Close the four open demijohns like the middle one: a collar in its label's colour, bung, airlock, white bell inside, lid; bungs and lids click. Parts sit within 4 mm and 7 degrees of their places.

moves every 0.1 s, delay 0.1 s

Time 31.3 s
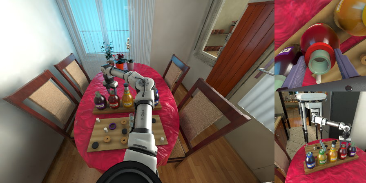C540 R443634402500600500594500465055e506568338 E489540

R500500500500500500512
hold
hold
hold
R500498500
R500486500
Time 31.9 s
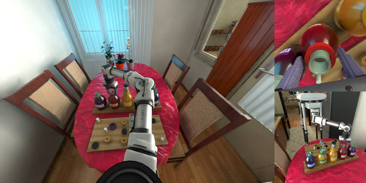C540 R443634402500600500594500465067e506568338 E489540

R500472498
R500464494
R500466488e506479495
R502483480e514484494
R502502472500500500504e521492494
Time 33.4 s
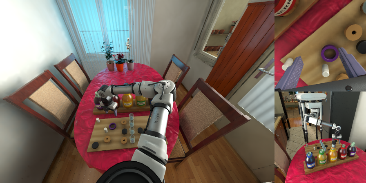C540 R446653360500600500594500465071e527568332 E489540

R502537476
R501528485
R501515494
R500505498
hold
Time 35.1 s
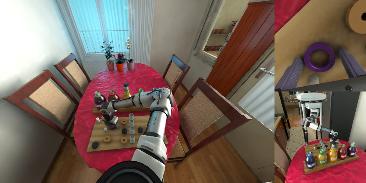C540 R446675349500600500594500465071e527579333 E489540

hold
hold
R500498501500500500497
R498488503
R495476506
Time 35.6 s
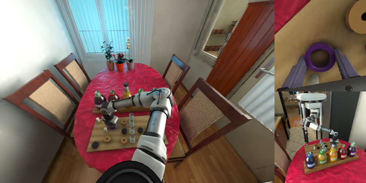C540 R446674349500600500594500465054e527579333 E489540

R490465512e493482502
R485459518e489478503
R482456522e484479504
R480457524e482482504
R480458526
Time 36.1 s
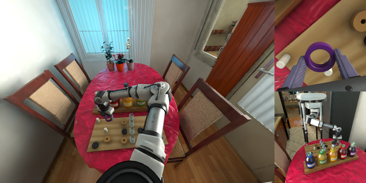C540 R438654359500600500594500465054e521569335 E489540

R479459526
R479460526
R478461527e474487504
R478463529e471488504
R477464532500500500500e467491504
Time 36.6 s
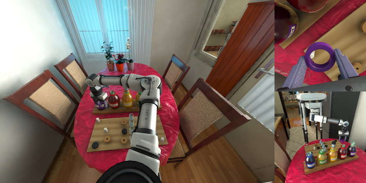C540 R428635372500600500594500465054e512564336 E489540

R477469534e463494504
R476474537e458497503
R476483540e454503502
R477492541e449510501
R483501533500500500500e458511498
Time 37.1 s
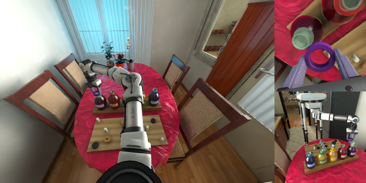C540 R415621394500600500594500465054e486563338 E489540

R489506522
R495505511
R499503504
hold
hold
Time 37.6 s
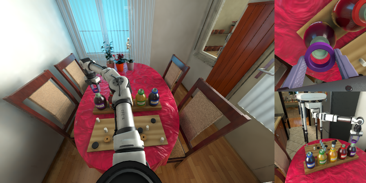C540 R412623400500600500594500465054e477566338 E489540

R499505500
R499510500
R499513500
R500514500
R500515500
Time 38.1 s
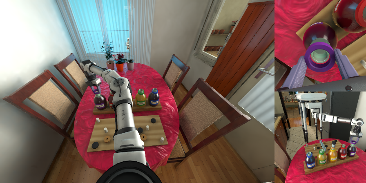C540 R411627400500600500594500465054e477567338 E489540

R500517500
R500515500
R500512500
R501507500
hold
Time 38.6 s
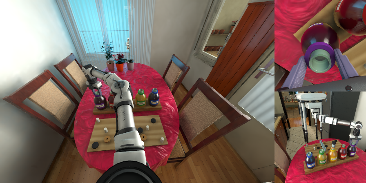C540 R411634399500600500594500465054e478571338 E489540

hold
hold
R500501500500500500513
hold
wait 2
R500492500
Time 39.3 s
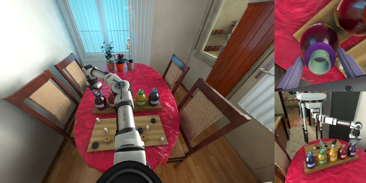C540 R412635399500600500594500465067e478572339 E489540

R500479500e499487498
R500468497e501480497
R501463491
R503471483500500500492
R508488474
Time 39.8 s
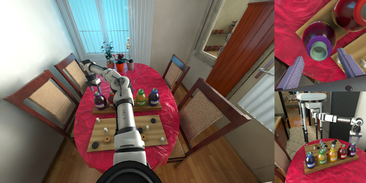C540 R412623398500600500594500465067e479565338 E489540

R513505465
R517516458e544495500
R518522454e544495497
R519525454e538499497
R519526455e535501496
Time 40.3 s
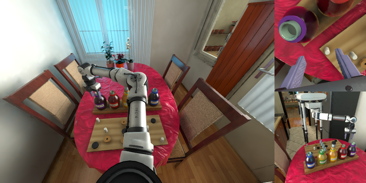C540 R419625379500600500594500465059e499561338 E489540

R519527455500500500500e532501495
R519528455e528503495
R519528456e525505495
R518529457e521507496
R518529457e519506496
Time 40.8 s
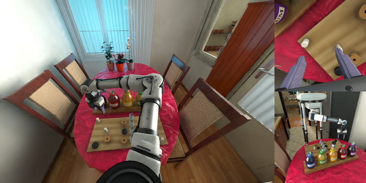C540 R429639355500600501594500465059e515561335 E489540

R518529457e517507496
R519530457e515507496
R518532459
R517533461
R514531467
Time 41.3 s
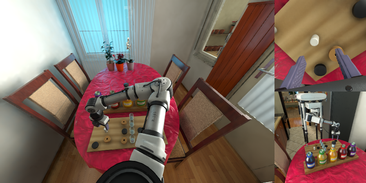C540 R438655333500600500594500465059e523565333 E489540

R509527477
R505518488e498509501
R502508495e498501501
hold
R500500500
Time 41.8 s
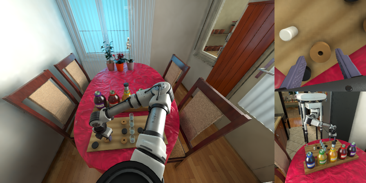C540 R443666322500600500594500465059e525571333 E489540

hold
hold
R500508500
R500516500
R500519500
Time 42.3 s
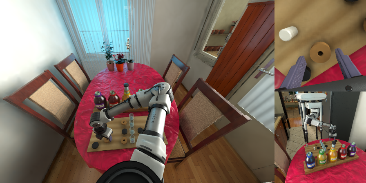C540 R443667322500600500594500465059e525572334 E489540

R500516500
R500509501
R500503500
hold
R500500500500500500461
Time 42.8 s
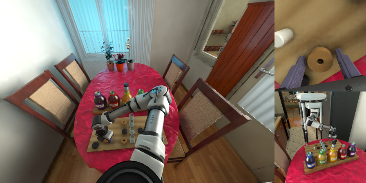C540 R443674322500600500594500465059e524577334 E489540

R500500500
hold
hold
hold
hold
R500498501
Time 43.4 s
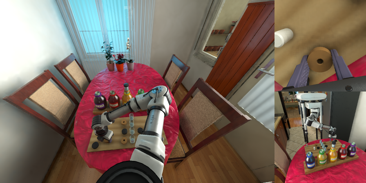C540 R443674322500600500594500465042e524577334 E489540

R498487505
R496474510e501483498
R492464520e498476498
R488459530e497475498
R486458535
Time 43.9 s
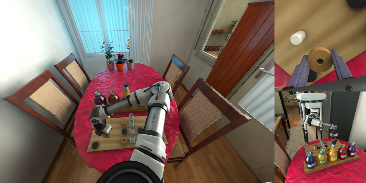C540 R440662328500600500594500465042e524570334 E489540

R485460537
R485460538
R485461538e487484501
R485462538
R484463540
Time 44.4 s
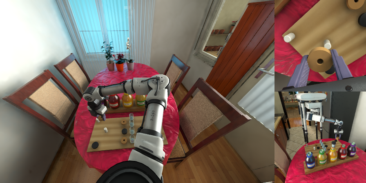C540 R432641348500600500594500465042e520562334 E489540

R483464540
R483465541e476492504
R484467542e473492504
R483469544e469495504
R482475546500500500500e465499504
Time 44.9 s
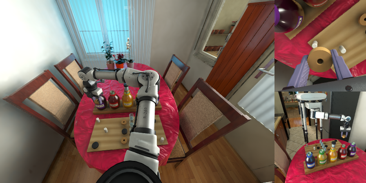C540 R423621373500600500594500465042e505557336 E489540

R480482548e457504505
R479495549e453511504
R480507548e450516502
R485514538
R490516525
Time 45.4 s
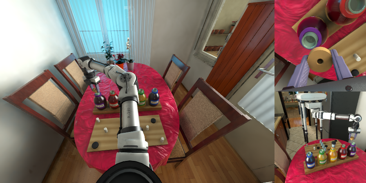C540 R414618395500600499594500465042e485561338 E489540

R495511513
hold
hold
hold
R500503500
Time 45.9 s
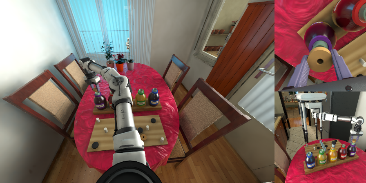C540 R412622400500600500594500465042e477565337 E489540

R500506500
R500509500
R500511500
R500512500
R500512500
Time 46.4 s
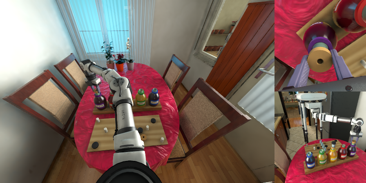C540 R411626400500600500594500465042e477567338 E489540

R500514500
R500517500
R500519500
R500522500
R500522500
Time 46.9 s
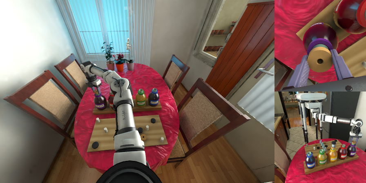C540 R411629400500600501594501465042e478569339 E489540

hold
hold
R500510500
R500503500499500500513
R500502500
R500501500
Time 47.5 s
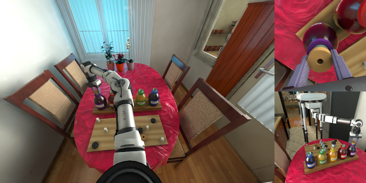C540 R412628400500600501594501465042e478569338 E489540

R500501500
R500497500e497495500
R500487499
R500475498500501500500
R501468494500503500500
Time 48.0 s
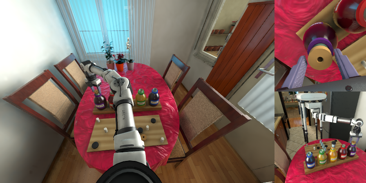C540 R412624399500600500594500465055e478566338 E489540

R503468489499505500500
R511481484500505500500e524482499
R520497480500505500504
R529511476500507500500
R535519473499508500500
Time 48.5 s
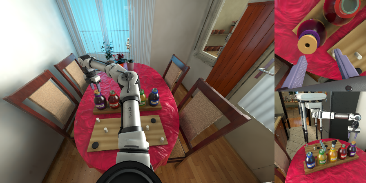C540 R417616392500600501590500457055e487559337 E489540

R538524472499508500500
R538526473500508500500e549499493
R538527474500509500500e545499491
R538528474499509500500e541501490
R537529474499508500500
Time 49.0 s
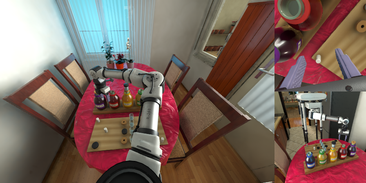C540 R437629377500600501583500444059e513559335 E489540

R537529475500508500500
R537530476500508500500
R536532476499509500500
R534534477499509500500e529507486
R532536479500508499500e525507487
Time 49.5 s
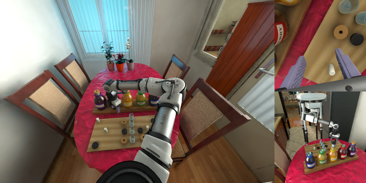C540 R456645364500600500573500431059e534562328 E489540

R529539481500508499500e522511489
R524540484500508500500e517515492
R516535490500505500500
R508526495500502500500
R503514498500501500500
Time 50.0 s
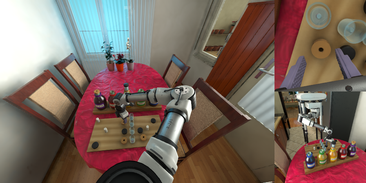C540 R468664356500600500564500423059e544568323 E489540

R501505500
hold
hold
R499508500
R499517501
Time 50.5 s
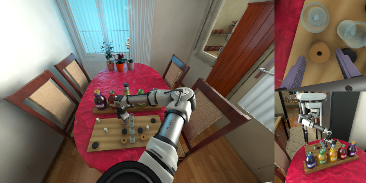C540 R468666355500600500564500423059e544571323 E489540

R499520501
R499516501
R500509500
hold
R500500500
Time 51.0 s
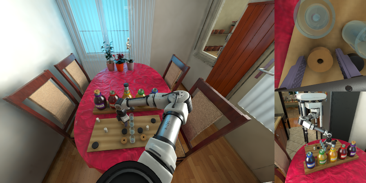C540 R468674356500600500564500423059e543576324 E489540

R500500500500500500461
Re498496501
hold
hold
hold
hold
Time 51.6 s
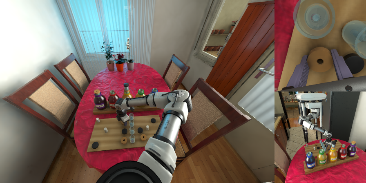C540 R468674356500600500564500423042e543575325 E489540

R500498500
R499488501
R498475503500499500500
R495463509500496500500
R492457514500492500500e495478500
R489455521500490500500e489477503
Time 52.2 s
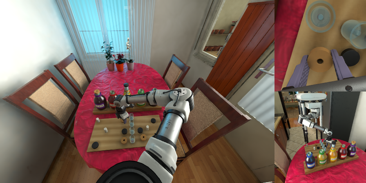C540 R467665357500600500565500424042e543570324 E489540

R486457525500489500500
R485459528499490500500
R484461530499490500500
R483463532500489500500e476490511
R483464533501489500500e475488510
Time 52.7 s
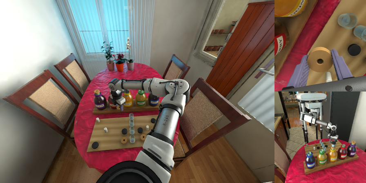C540 R460642371500600499578500438042e536562327 E489540

R483464533501490500500
R482465533500490500500
R480468534500490500500
R479471535500490500500
R479480533500490500500
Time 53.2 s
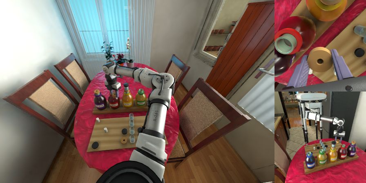C540 R451624389500600499589500454042e521559333 E489540

R481491530501492500500e463503510
R486505521501495500500e474505506
R493512512
R498511504
hold
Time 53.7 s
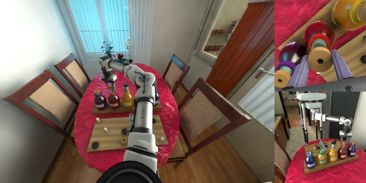C540 R443621402500600500594500465042e505561337 E489540

R500500500
hold
hold
R499503500
R499506500
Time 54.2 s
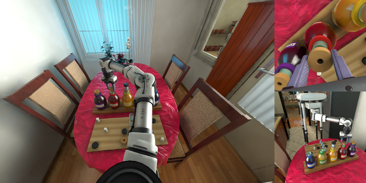C540 R443622402500600500594500465042e505562337 E489540

R500509501
R500510501
R500511500
R500511499
R500514500
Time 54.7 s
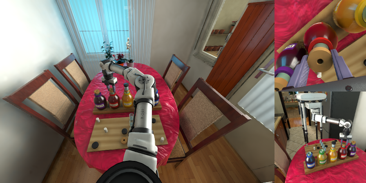C540 R442626402500600500594500465042e505564338 E489540

R500516500
R500519500
R500522500
R500519500
hold
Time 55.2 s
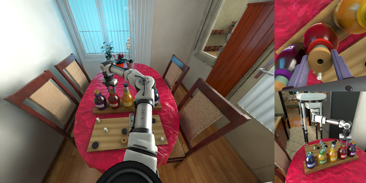C540 R442629403500600501594501465042e505566339 E489540

hold
R500510500e501501500
R500503500499500500513e500497500
R500501500
hold
R500500500
